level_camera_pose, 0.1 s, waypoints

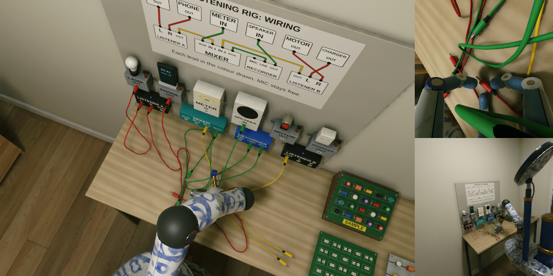R -11 1273 270, -54 83 16, 79 56 -24, 26, tips 0 -21 133, 18 11 133, -18 10 133. Base. Camera 1282, 1 93 38, 100 -1 0
R497818317446583516579556476026t500500500i500500500m500500500 B500500500

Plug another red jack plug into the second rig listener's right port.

R497818317447583516580556477026
